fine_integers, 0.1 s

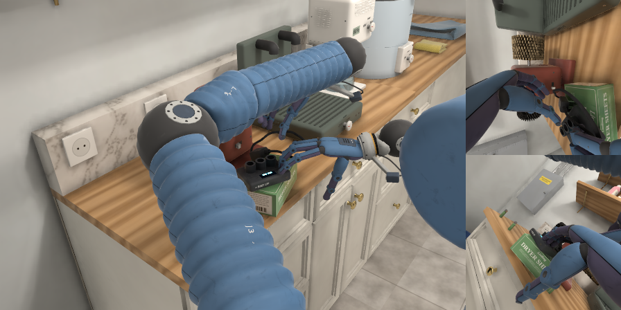R 517 -360 57, 48 40 -78, 60 50 62, 116, tips 15 -27 139, 23 111 143, 6 111 142, -10 112 137. L 622 -385 160, 21 56 -80, -93 37 2, 52, tips 15 -8 144, 23 -75 142, 6 -75 142, -11 -76 137. Camera 90 355 636, 58 -63 -52, -76 -65 -5
51664,-35975,5690,11645,24675,8632,11620,1528,-2688,13872,2307,11097,14254,575,11090,14182,-1041,11199,13699,62190,-38452,15958,-14383,21363,5010,5239,1511,-771,14379,2264,-7491,14198,613,-7531,14193,-1078,-7577,13729

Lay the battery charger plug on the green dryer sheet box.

51685,-35948,5479,11689,24751,8519,11620,1539,-2655,13890,2308,10730,14295,564,10809,14218,-1040,11202,13694,62208,-38458,15946,-14384,21364,5011,5214,1503,-798,14369,2259,-7483,14200,623,-7580,14213,-1074,-7584,13725
